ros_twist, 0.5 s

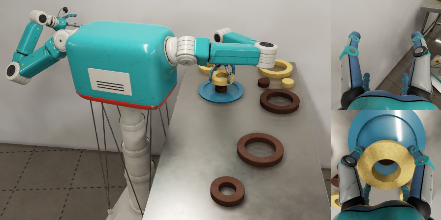R 346 -352 83, -1 -1 -100, 72 69 -2, 113, tips 0 -63 124, 64 0 123, 0 63 124, -62 0 124. L 293 449 290, 79 -29 -55, -14 -95 29, 126, tips 0 73 123, 73 0 123, 0 -73 123, -73 0 123. Base. Camera -1165 -704 962, 75 34 -57, 37 -93 -7

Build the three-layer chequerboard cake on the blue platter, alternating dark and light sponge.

right_twist: {linear: {x: -0.020, y: 0.002, z: -0.022}, angular: {x: 0.01, y: -0.01, z: 0.09}}
right_gripper: {position: 0.098}
right_thumb: {thumb_x: 0.000, thumb_y: 0.000, thumb_z: 0.000}
right_index: {index_x: 0.000, index_y: 0.000, index_z: 0.000}
right_middle: {middle_x: 0.000, middle_y: 0.000, middle_z: 0.000}
right_ring: {ring_x: 0.000, ring_y: 0.000, ring_z: 0.000}
left_twist: {linear: {x: 0.000, y: 0.000, z: 0.000}, angular: {x: 0.00, y: 0.00, z: 0.00}}
left_gripper: {position: 0.126}
left_thumb: {thumb_x: 0.000, thumb_y: 0.000, thumb_z: 0.000}
left_index: {index_x: 0.000, index_y: 0.000, index_z: 0.000}
left_middle: {middle_x: 0.000, middle_y: 0.000, middle_z: 0.000}
left_ring: {ring_x: 0.000, ring_y: 0.000, ring_z: 0.000}
cmd_vel: {linear: {x: 0.000, y: 0.000}, angular: {z: 0.000}}
